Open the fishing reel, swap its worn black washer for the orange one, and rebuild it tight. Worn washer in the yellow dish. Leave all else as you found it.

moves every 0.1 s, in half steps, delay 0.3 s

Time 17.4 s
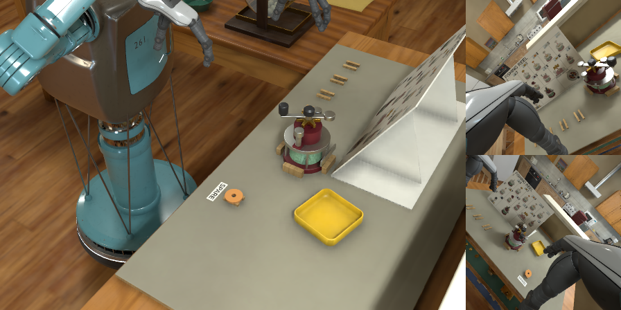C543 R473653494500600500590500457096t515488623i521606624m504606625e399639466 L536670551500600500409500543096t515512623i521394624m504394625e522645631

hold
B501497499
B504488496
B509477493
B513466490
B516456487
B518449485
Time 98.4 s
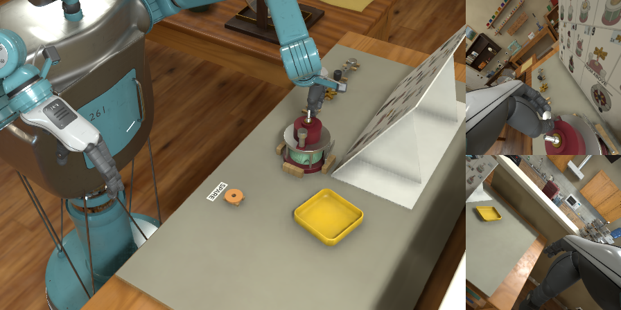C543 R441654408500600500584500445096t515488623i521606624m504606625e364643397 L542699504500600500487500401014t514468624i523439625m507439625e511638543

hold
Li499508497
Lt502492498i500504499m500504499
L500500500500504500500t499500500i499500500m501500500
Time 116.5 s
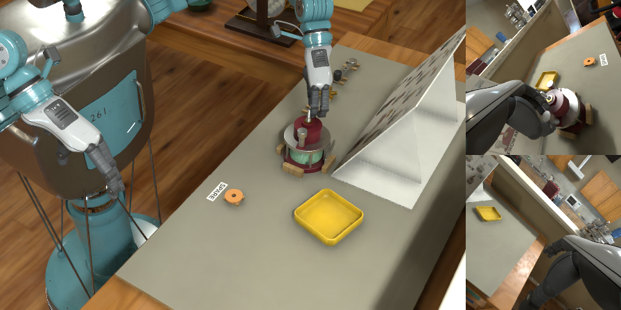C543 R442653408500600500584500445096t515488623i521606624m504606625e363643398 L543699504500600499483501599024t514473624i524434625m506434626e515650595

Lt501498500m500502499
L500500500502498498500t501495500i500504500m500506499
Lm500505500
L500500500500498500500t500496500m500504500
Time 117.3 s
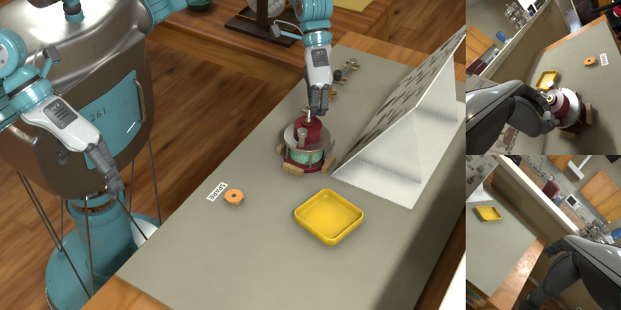C543 R442653408500600500584500445096t515488623i521606624m504606625e363643398 L543699504500600500481500598017t515470625i524438625m507438626e514650595

L498500502500414500500t501487497i499503498m500507498
L498500500500406500500t502487497i499506498m499507498
L500500498500402500500t502486496i499508498m499509497
L500498498500400500500t502485495i498509497m499510496e509466431
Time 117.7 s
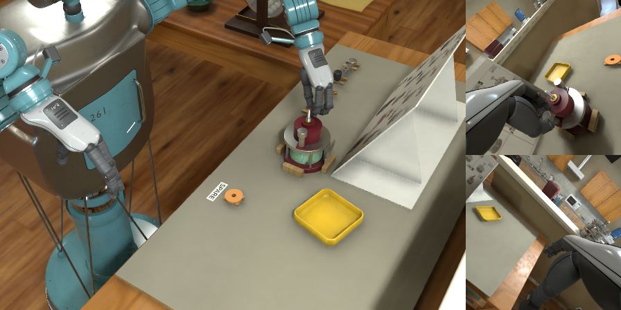C543 R442653408500600500584500445096t515488623i521606624m504606625e363643398 L542699505500600501441500581015t515468624i524438625m507438625e513646595

L500500498500398500500t502483494i498509497
L500500500500398500500t502482494e504468406
L500498500500398500500
L500498500500398500500
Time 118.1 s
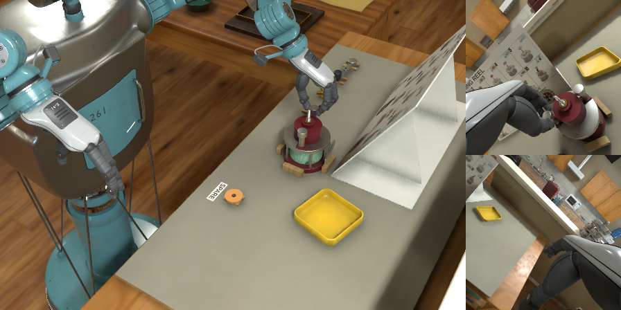C543 R442653408500600500584500445096t515488623i521606624m504606625e363643398 L542699504500600500402500522014t515467624i524439625m506439625e515640583

L500500500500400498500e495496411
L500500500500400498500
L500500500502400500500e485498415
L500500500502400500500e478494421
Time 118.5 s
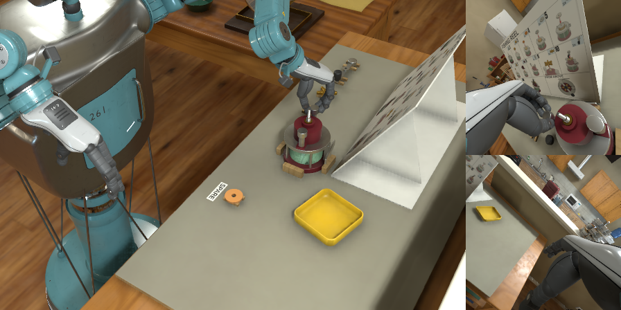C543 R442653408500600500584500445096t515488623i521606624m504606625e363643398 L542699504500600500413500450013t515468624i524439625m506439625e515637563

L500498500500400500500e477498426
L500498500500400500500
L500498500500426500500
L500500500500466498500
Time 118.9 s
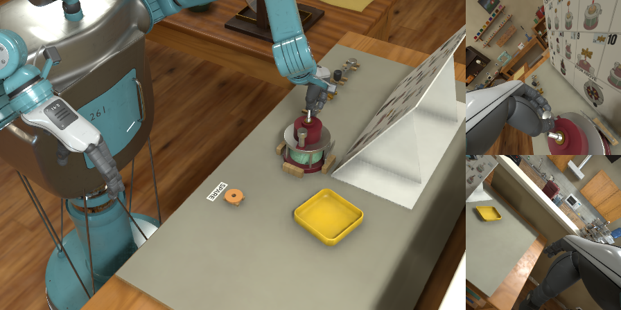C543 R442653408500600500584500445096t515488623i521606624m504606625e363643398 L543699504499600500470500405013t515467624i524439625m506439625e512637546

L498500502500492498500
hold
Lt501483494i499508497
L500498500500502500500t500492498i499504499m500504499
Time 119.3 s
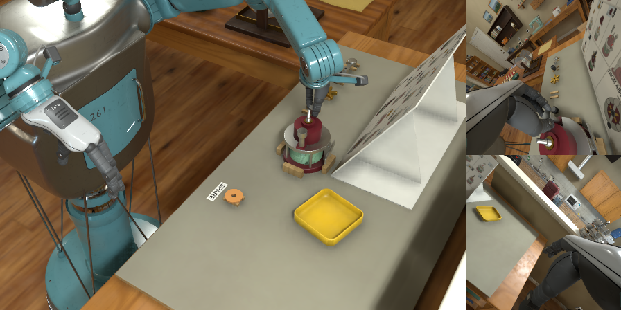C543 R442653408500600500584500445096t515488623i521606624m504606625e363643398 L543699504500600500503500400013t515468624i524439625m506439625e511640541

L500498500500504500500t500501500i499500500m500499500
L500498500500530500500i500499500
L500498500500568500500t500501500i500498500m500498500
L500496500500594500500t500502500i500498500m500498500e503462555
L500496500500602500500t500503500i500497500m500497500
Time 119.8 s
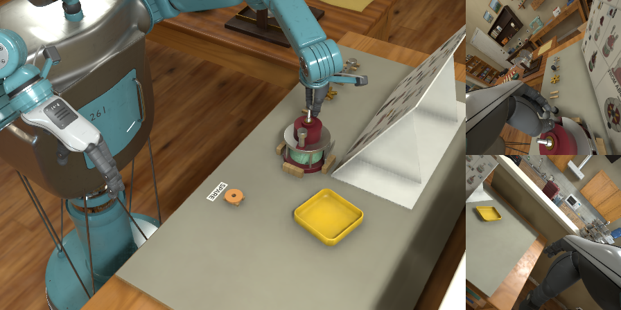C543 R442653408500600500584500445096t515488623i521606624m504606625e363643398 L543699504500600500500500400016t515469625i524438625m506438626e511639542

L500496500500602500500i500498500e505470571
L500498500500602502500m500498500
L500498502500600502500e505486587
L500498502498600500500
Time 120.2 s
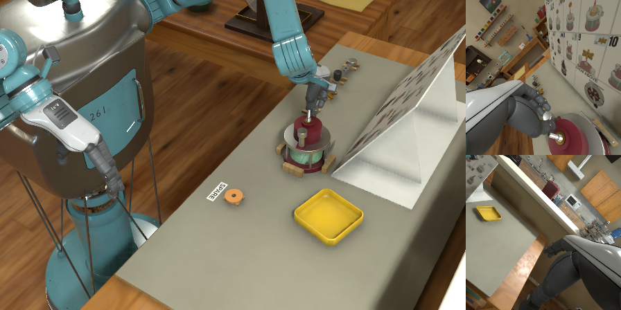C543 R441653408500600500584500445096t515488623i521606624m504606625e363643398 L543698504500600501438501422021t516472625i524435625m506435625e512632555

L500500502498600500500i500499500e504508597
L500500502500602500500
L500500502500602500500
L500502500500600502500e497536586
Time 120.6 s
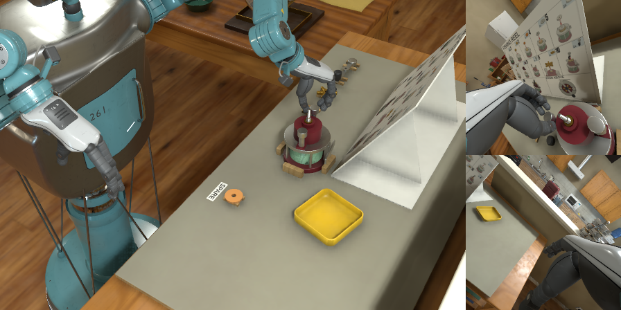C543 R442653408500600500584500445096t515488623i521606624m504606625e363643398 L543698504500600500401500485023t516472624i524434625m506434625e513632574

L502504500500596502500
L504504501500592502500
L504504502498588502500
L504502501498586502500
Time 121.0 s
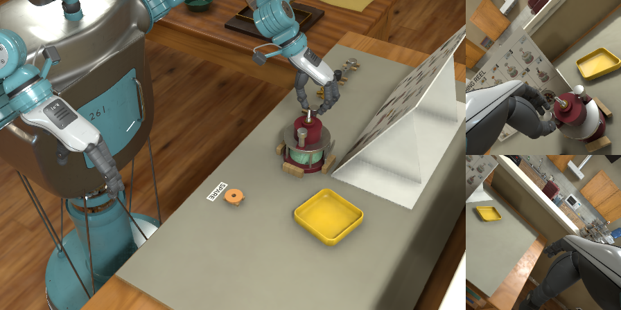C543 R442653408500600500584500445096t515488623i521606624m504606625e363643398 L542698504500600501417500556024t516472624i524434625m506434626e513639591

Re498500500 L502502500498582500500e514552502
L502502500498554500500
L502502502500522500500
hold
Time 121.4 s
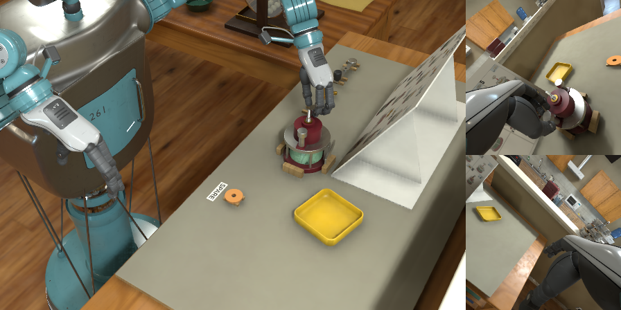C543 R442653408500600500584500445096t515488623i521606624m504606625e363643398 L542698504500600500467500594024t516472624i524434625m506434626e514648596

hold
hold
Lt500497500i500502500m501503500
Lt500495500i500505500m501505500
